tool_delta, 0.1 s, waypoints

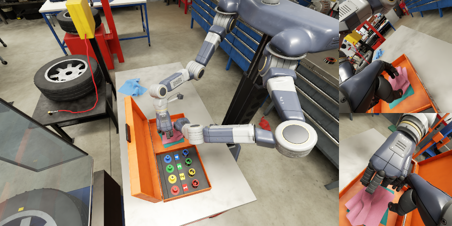R -15 708 455, 1 99 13, 23 13 -97, 38, tips 15 20 124, 24 73 125, 6 74 125, -10 40 66, -21 39 59. L 67 713 456, -8 99 12, 27 13 -95, 38, tips 15 -20 124, 24 -73 125, 7 -74 125, -10 -40 66, -21 -39 60. Base. Camera 817, -1 77 63, 100 1 0

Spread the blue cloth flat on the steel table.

R500468469487501505501t500499500i500501500m500500500r500500500l500500500 L508511459487500494501t500501500i500500500m500500500r500500500l500500500 B500500500
